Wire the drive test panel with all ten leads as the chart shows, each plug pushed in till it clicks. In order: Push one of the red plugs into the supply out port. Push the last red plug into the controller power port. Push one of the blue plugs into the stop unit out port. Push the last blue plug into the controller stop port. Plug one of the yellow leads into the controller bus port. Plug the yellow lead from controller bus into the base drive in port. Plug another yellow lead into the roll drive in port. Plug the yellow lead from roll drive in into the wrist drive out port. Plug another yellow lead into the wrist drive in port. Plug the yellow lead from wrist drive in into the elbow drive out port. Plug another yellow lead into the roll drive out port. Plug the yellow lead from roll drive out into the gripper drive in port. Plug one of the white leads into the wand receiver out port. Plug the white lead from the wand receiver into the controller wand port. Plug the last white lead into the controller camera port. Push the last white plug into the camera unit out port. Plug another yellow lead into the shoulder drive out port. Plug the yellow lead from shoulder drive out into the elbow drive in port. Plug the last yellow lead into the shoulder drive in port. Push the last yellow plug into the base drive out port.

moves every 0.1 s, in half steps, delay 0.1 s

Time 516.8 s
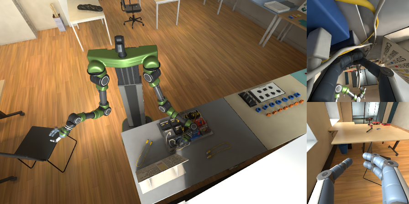C554 R294796377410534474469492595024t500479646i512520647m488520647e374829466 L551871396429569485497476403000t500508643i512502641m488485646e525823473

Lt500498499i500490503m500508497
Lt500508503i500483506m500500499
L499500504t500514503i500480505m500496500
L503494505t500515503i500482505m500496500
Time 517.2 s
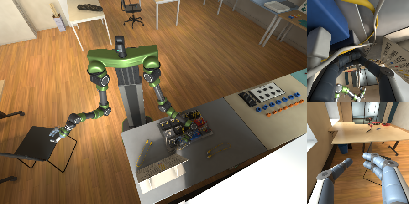C554 R294796376410534474469492595024t500479646i512520647m488520647e374829466 L551871396429569485497476403003t500510643i512497642m488483647e524823474

L513484510t500508501i500479505m500496500
L520474513t500502500i500480505m500498500
L530462517i500483504m500500499
L532448517t500499500m500501500
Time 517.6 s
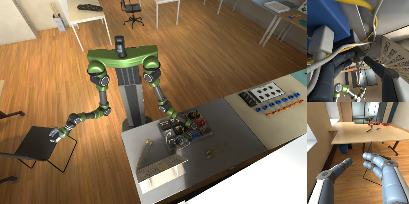C554 R294796376410534474469492595024t500479646i512520647m488520647e374829466 L553869397429569485497476403026t500523646i512480646m488479647e525823474

L530432515t500499500i500503500
L523418512i500507499
L515402506i500508499
L507390505
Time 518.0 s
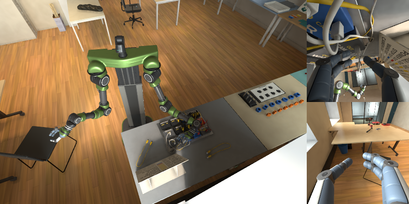C554 R294796376410534474469492595024t500479646i512520647m488520647e374829466 L558860399429569485497476403027t500522646i512475648m488480647e527823474

L502390502i500502499
L500398502
L498420502
L498442502
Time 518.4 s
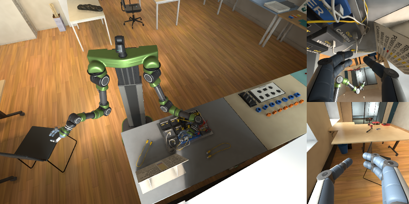C554 R294796376410534474469492595024t500479646i512520647m488520647e374829466 L559843399430570485497476403025t500521646i512480647m488480647e528822473

L498466502
hold
hold
hold
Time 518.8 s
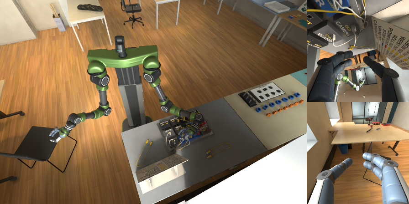C554 R294796376410534474469492595024t500479646i512520647m488520647e374829466 L559836399430569485497476403025t500521646i512480646m488480647e529821472

hold
B500499499
B497495492
B491487479
L495496503 B484477464
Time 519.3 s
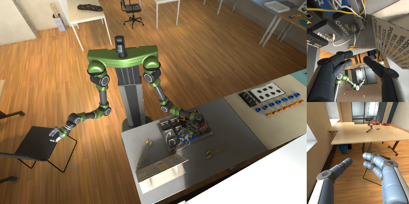C554 R293796378410534474470492595024t500479646i512520647m488520647e373829467 L558836398429569486496476403025t500521646i512480646m488480647e529821472

B477468450
B472461438
B467457430
B465454426
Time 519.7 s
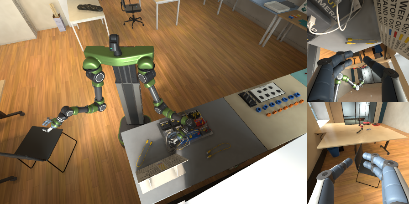C554 R264796405407534487483492598024t500479646i512520647m488520647e355829483 L529836391428569495483476404025t500521646i512480646m488480647e510821468

B465454425
B467456427
B470460433
B474465442
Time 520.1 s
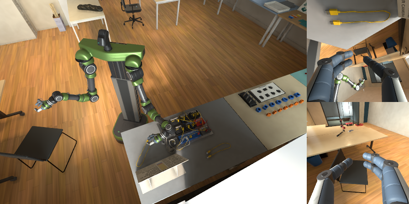C554 R225796458406534506504492600024t500479646i512520647m488520647e331829514 L481835387429569511463476410025t500521646i512480646m488480647e480821466

B480472454
B487481469
B494491485
hold
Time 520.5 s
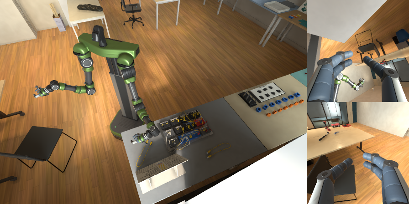C554 R206797495408535519517492598024t500479646i512520647m488520647e320829536 L450835390431570520451476416025t500521646i512480646m488480647e460821468

hold
hold
hold
hold
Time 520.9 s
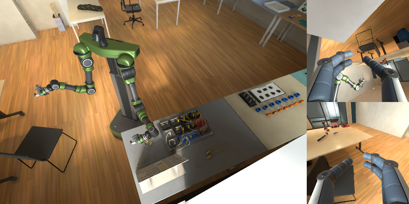C554 R207796495408534520518492598024t500479646i512520647m488520647e319829537 L450836389431569521451476416025t500521646i512480646m488480647e459821468

hold
hold
hold
hold
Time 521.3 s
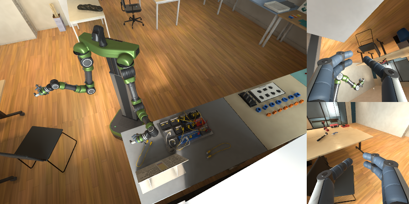C554 R206796497408534520518492598024t500479646i512520647m488520647e319829537 L449836390431569521451476416025t500521646i512480646m488480647e459821468

hold
hold
hold
L502504500497502495500
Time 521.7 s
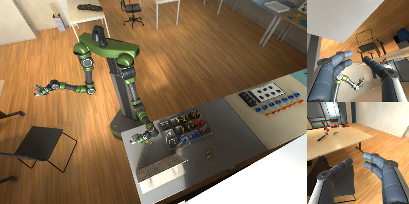C554 R207796496408534520518492598024t500479646i512520647m488520647e319829537 L450836389431569521451476416025t500521646i512480646m488480647e459821468

L509512495491504491500
L516526490483510481500
L525536484476514474500
L532546478467520465500
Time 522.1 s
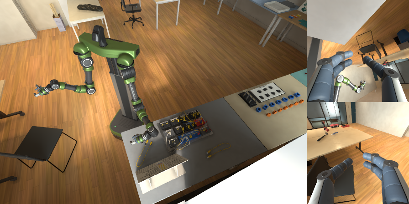C554 R207796496408534520518492598024t500479646i512520647m488520647e319829537 L451838389434573520448475418025t500521646i512480646m488480647e459821468

L540552474464524458500
L545554470461530454500
L549550467459532451500
L550544465459536451500
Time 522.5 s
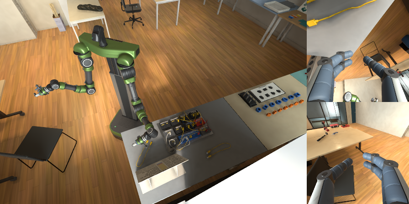C554 R207796496408534520518492598024t500479646i512520647m488520647e319829537 L457846385452587512434473430025t500521646i512480646m488480647e459820466

L550540463461538452500
L550534463463540452500
L548530463465542452500
L548522463464544454500
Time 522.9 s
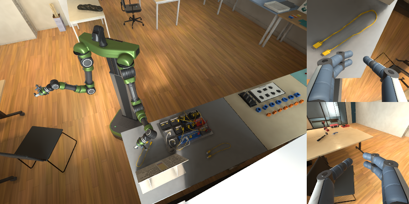C554 R207796496408534520518492598024t500479646i512520647m488520647e319829537 L465853378478598499415480450025t500521646i512480646m488480647e458820465

L544518462466546454500
L542514462468546455500
L538510461470548455500
L536506461472550457500
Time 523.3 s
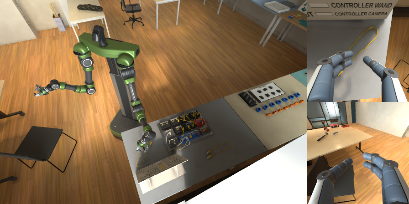C554 R207796496408534520518492598024t500479646i512520647m488520647e319829537 L473857372500599483403496475025t500521646i512480646m488480647e458819464

L532504462474552458500
L526502463476554458500
L522498463476556458500
L518496464478558458500
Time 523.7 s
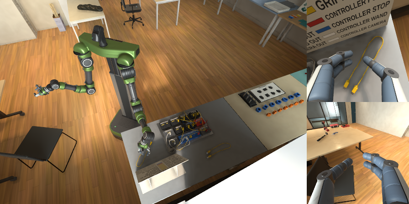C554 R207796496408534520518492598024t500479646i512520647m488520647e319829537 L479858365516593467401517501025t500521646i512480646m488480647e457819463

L513494466480560461500
L509494469484560461500
L504494470485560463500
L500494472487562464500
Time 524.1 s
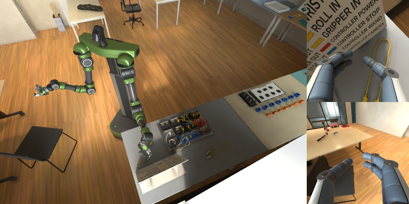C554 R207796496408534520518492598024t500479646i512520647m488520647e319829537 L481857359522584450413539528025t500521646i512480646m488480647e456819462

L496496475489562464500
L491496478491564464500
L489498482495564465500
L486498486497566467500
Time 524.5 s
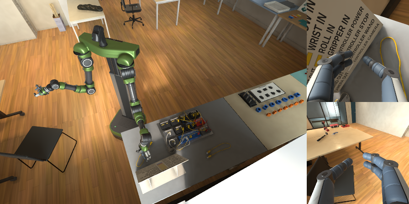C554 R207796496408534520518492598024t500479646i512520647m488520647e319829537 L481857354519576438436557551025t500521646i512480646m488480647e455818460

L483500489499566467500
L481502493501566468500
L480504497503566470500
L478506501504568470500
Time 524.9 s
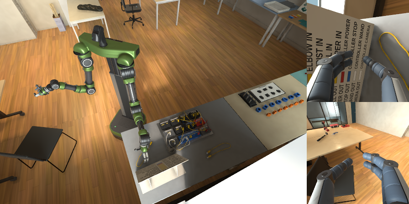C554 R207796496408534520518492598024t500479646i512520647m488520647e319829537 L478857351509573432469567568025t500521646i512480646m488480647e454817459

L477508505508568471500
L478508511510568471500
L480510515512568474500
L481512519514568476500
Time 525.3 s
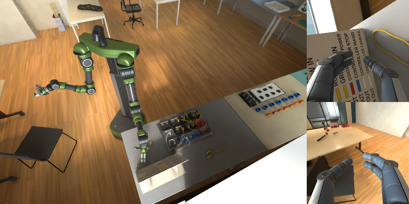C554 R207796496408534520518492598024t500479646i512520647m488520647e319829537 L475858352496575434506566575025t500521646i512480646m488480647e453817458

L482512524516568476500
L483512530520566477500
L485514534522566477500
L488514539524566477500
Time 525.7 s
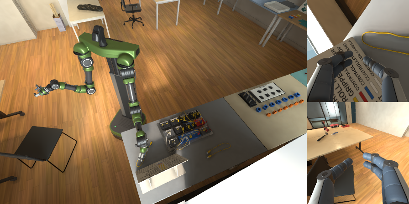C554 R207796496408534520518492598024t500479646i512520647m488520647e319829537 L472860355483581444542557571025t500521646i512480646m488480647e452816457

L492512541526566478500
L495510544527566480500
L499508546529564480500
L503506549531564480500
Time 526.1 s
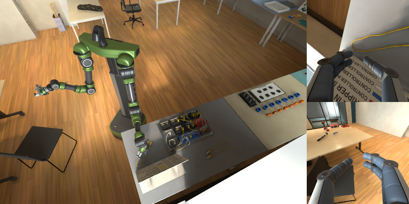C554 R207796496408534520518492598024t500479646i512520647m488520647e319829537 L470863361477590463571542557025t500521646i512480646m488480647e451816456

L506502552535562481500
L512500554537562483500
L514496553537558483500
L512496540528542488500
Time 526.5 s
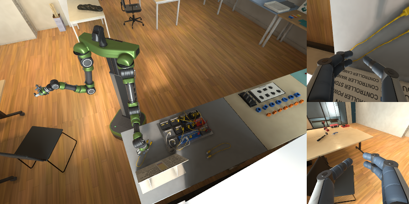C554 R207796496408534520518492598024t500479646i512520647m488520647e319829537 L470864369478597488590525535025t500521646i512480646m488480647e450815454

hold
hold
hold
hold
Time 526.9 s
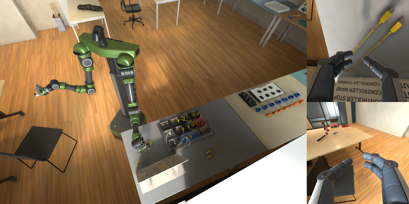C554 R206796496408534520518492598024t500479646i512520647m488520647e319829537 L472864375482598504596517520025t500521646i512480646m488480647e450815454

hold
L507494519513518496500
L515490537526534492500
L521482550538548488500
L526478555545552487500
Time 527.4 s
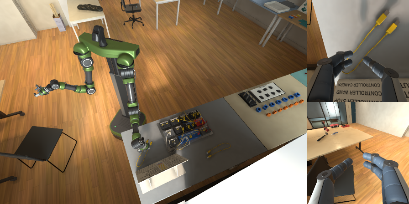C554 R207796496408534520518492598024t500479646i512520647m488520647e319829537 L473863377484598510598514514025t500521646i512480646m488480647e449815453

L528470555548554487500
L530466553550552487500
L533458549552552488500
L533454548552550490500
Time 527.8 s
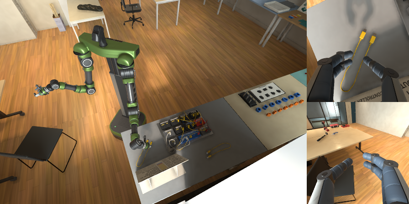C554 R206796496408534520518492598024t500479646i512520647m488520647e319829537 L477859386497593537599507488025t500521646i512480646m488480647e448814452

L534450544554548490500
L532452539554544490500
L530466531554542492500
L525490522549540497500
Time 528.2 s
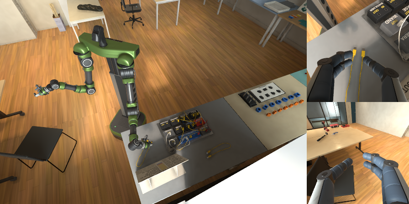C554 R206796496408534520518492598024t500479646i512520647m488520647e319829537 L483852393515579560593509465025t500521646i512480646m488480647e447813451

L520528513542538504500
L515560506535536509500
L507582505528532512500
L501588504522528513500
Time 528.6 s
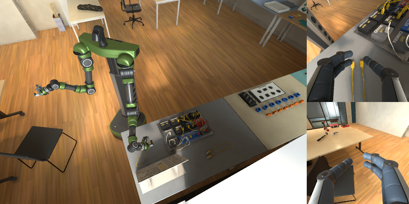C554 R206796496408534520518492598024t500479646i512520647m488520647e319829537 L487853396529562573584520449025t500521646i512480646m488480647e446813450

L499576506514520512500
L497558508508514511500
L497534506
L497516506501504504500
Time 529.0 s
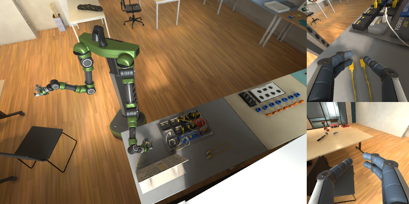C554 R206796496408534520518492598024t500479646i512520647m488520647e319829537 L487866396535556575575531442025t500521646i512480646m488480647e446812449

hold
hold
hold
L506508503498498500500
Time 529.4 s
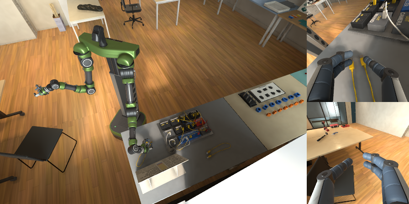C554 R206796496408534520518492598024t500479646i512520647m488520647e319829537 L487868397535556575574533441025t500521646i512480646m488480647e446812449

L509518505498496502500
L513536506496492501500
L515548508496492501500
L513552506496492501500
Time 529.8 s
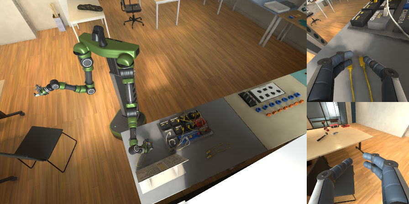C554 R206796496408534520518492598024t500479646i512520647m488520647e319829537 L488871397533557575575533442025t500521646i512480646m488480647e446812449

L509550505t500497500i500503500m500503500
L506538503t500495498m500503499
L502528502t500496500m500503500
L501516504t500498500
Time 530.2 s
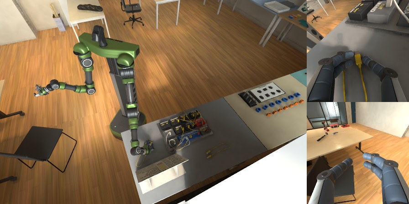C554 R207796496408534520518492598024t500479646i512520647m488520647e319829537 L490879398531558576576532444019t500518645i512482646m488482646e448808445

L500508502t500494498i500505498m500505498
Lt500498500i500501500m500501500
L500502502t500494498i500505499m500505499
Lt500501501i500499501m500499501
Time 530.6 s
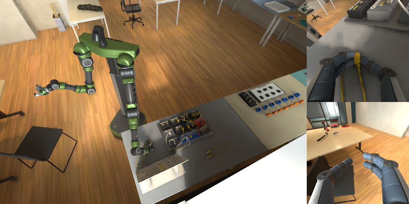C554 R207796496408534520518492598024t500479646i512520647m488520647e319829537 L490881398531558575576532444013t500514644i512485646m488484646e448807444

Lt500496498i500503499m500504499
Lt500491496i500506498m500508497
Lt500489495i500508497m500510496
Lt500490496i500508497m500511496
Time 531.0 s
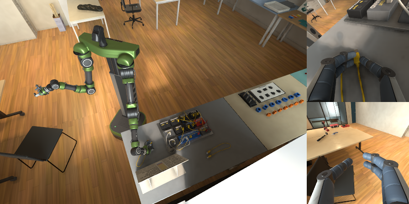C554 R207796496408534520518492598024t500479646i512520647m488520647e319829537 L490881398531558575576532444007t500511643i512489645m488485646e448807444

Lm500512496
hold
Li500501500m500514495
Lt500493498
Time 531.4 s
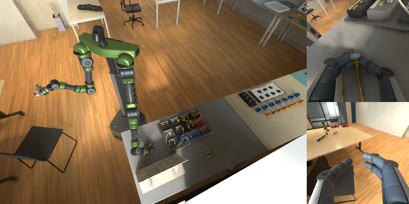C554 R207796496408534520518492598024t500479646i512520647m488520647e319829537 L490881398531558575576532444003t500510643i512495642m488484646e448807444

hold
L500496502t500489496i500503499m500517493
L502490502t500481490i500509496m500523490
L502480500t500480489i500510495m500524489
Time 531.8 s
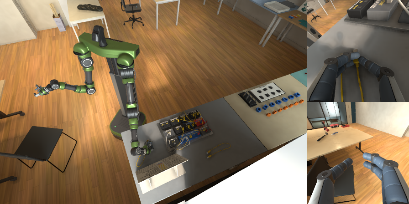C554 R206796496408534520518492598024t500479646i512520647m488520647e319829537 L490881398531558575576532444002t500509643i512496642m488484646e448807444

L502462498t500480489m500526488
L501444494498500498500t500482490i500506497m500527487
L503422482495500495500t500482491
L504404470491500493500
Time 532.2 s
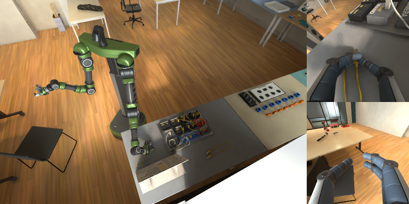C554 R207796496408534520518492598024t500479646i512520647m488520647e319829537 L490875397531559575576532444000t500507642i512500640m488484647e448809446

L507392455485500490500
L507382440482500487500
L508378432478500485500m500528486
L507374430478498483500
